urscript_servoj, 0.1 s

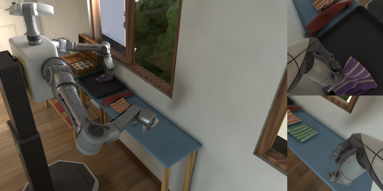R joints -20 75 -3 122 78 -40 7, 437 -454 142, -8 25 -97, 95 31 0, 30, tips 15 27 134, 26 74 136, 7 74 135, -11 43 71. L joints 44 48 -47 84 76 -79 -56, 647 332 86, 0 38 -93, 0 93 38, 0, tips 16 -36 134, 25 -50 134, 7 -51 135, -11 -46 60. Torso joints 811. Base. Camera -286 -1313 1137, 52 64 -56, 79 -62 3
servoj([-0.3440, 1.3170, -0.0458, 2.1236, 1.3661, -0.7008, 0.1202]) # right
rq_move(181) # right
set_thumb([0.015, 0.027, 0.134]) # right
set_index([0.026, 0.074, 0.136]) # right
set_middle([0.007, 0.074, 0.135]) # right
set_ring([-0.011, 0.043, 0.071]) # right
servoj([0.7734, 0.8396, -0.8279, 1.4597, 1.3345, -1.3722, -0.9700]) # left
rq_move(255) # left
set_thumb([0.016, -0.036, 0.134]) # left
set_index([0.025, -0.050, 0.134]) # left
set_middle([0.007, -0.051, 0.135]) # left
set_ring([-0.011, -0.046, 0.060]) # left
set_torso([0.811])
set_base([0.000, 0.000, 0.0000])

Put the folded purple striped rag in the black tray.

set_middle([0.006, 0.074, 0.136]) # right
servoj([0.7813, 0.8129, -0.8512, 1.4518, 1.3013, -1.3721, -0.9444]) # left
set_thumb([0.017, -0.049, 0.130]) # left
set_index([0.024, -0.046, 0.133]) # left
set_middle([0.006, -0.045, 0.132]) # left
set_ring([-0.011, -0.045, 0.061]) # left
set_base([0.000, 0.000, 0.0001])
